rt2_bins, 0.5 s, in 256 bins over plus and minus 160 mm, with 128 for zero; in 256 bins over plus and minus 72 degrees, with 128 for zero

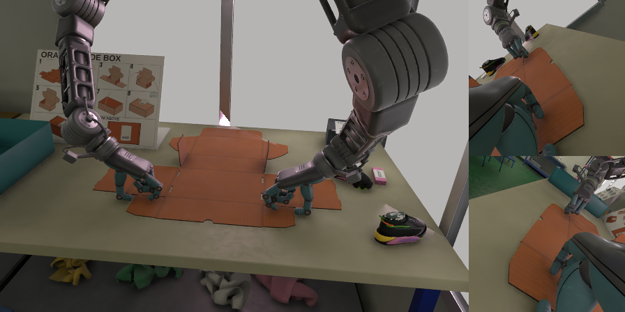R 144 -204 -1, -12 7 -99, -82 56 14, 24, tips 17 20 106, 16 74 108, 6 44 74, -10 40 66. L -142 -7 -1, 12 -7 -99, -81 57 -14, 24, tips 16 -20 106, 16 -74 107, 6 -44 74, -10 -40 66. Base. Camera -333 -773 495, 45 78 -43, 87 -49 4

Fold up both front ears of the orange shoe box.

0 124 132 136 128 128 128 192 128 128 128 128 128 128 128 128 128 128 128 128 133 125 136 127 127 128 191 128 128 128 128 128 128 128 128 128 128 128 128 128 128 128
